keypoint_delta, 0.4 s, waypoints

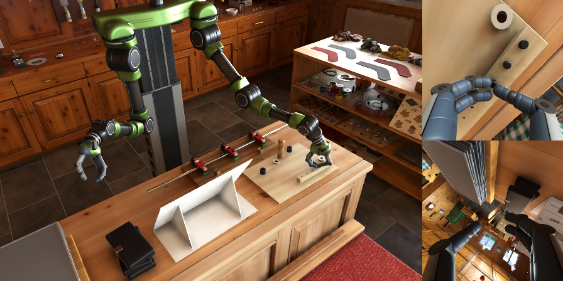R -508 821 947, 16 55 -82, 61 60 52, 41, tips 0 -30 145, 12 29 147, -12 29 147. L 454 1056 1221, 0 100 0, 90 0 -43, 1, tips 0 9 129, 12 -10 131, -12 -7 130. Base. Camera 1967, -3 58 81, 100 6 0

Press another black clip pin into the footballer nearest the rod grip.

R500500500t500500501i500500501m500500501 L500495500496499502504499499t500498499i500503498m500500500 B500500500
